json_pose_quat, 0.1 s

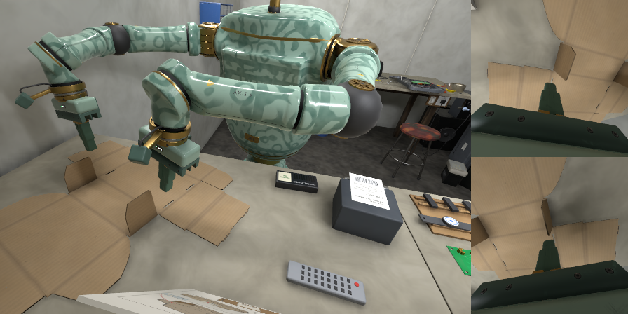R 591 -224 100, 0 16 -99, 6 -99 -16, 0. L 573 36 96, 2 -18 -98, 6 -98 18, 0. Base. Camera 818 359 414, -72 -46 -53, -57 82 6
{"right": {"position": [0.591, -0.224, 0.100], "rotation": [0.078, -0.996, -0.032, -0.001], "gripper": 0.000}, "left": {"position": [0.573, 0.036, 0.096], "rotation": [0.092, 0.995, 0.031, 0.008], "gripper": 0.000}, "base": [0.000, 0.000, 0.000]}

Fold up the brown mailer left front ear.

{"right": {"position": [0.546, -0.217, 0.091], "rotation": [0.057, -0.998, -0.032, 0.002]}, "left": {"position": [0.528, 0.051, 0.087], "rotation": [0.067, 0.997, 0.030, 0.002]}}
